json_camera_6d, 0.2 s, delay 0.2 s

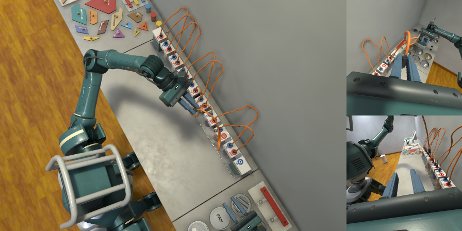R 220 342 1038, -57 -75 32, 82 -55 18, 30. L 73 -23 932, 68 65 34, -60 76 -26, 12. Base. Camera 1429, 4 -29 -96
{"right": {"position": [0.220, 0.342, 1.038], "rotation": [-0.042, -0.360, -0.932, 0.818, -0.548, 0.175], "gripper": 0.030}, "left": {"position": [0.073, -0.023, 0.932], "rotation": [0.420, 0.026, -0.907, -0.597, 0.760, -0.255], "gripper": 0.012}, "base": [0.000, 0.000, 0.000]}

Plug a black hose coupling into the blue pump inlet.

{"right": {"position": [0.217, 0.263, 1.083], "rotation": [-0.044, -0.235, -0.971, 0.919, -0.391, 0.053], "gripper": 0.030}, "left": {"position": [0.073, -0.023, 0.931], "rotation": [0.419, 0.025, -0.908, -0.597, 0.760, -0.255], "gripper": 0.000}, "base": [0.000, 0.000, 0.000]}
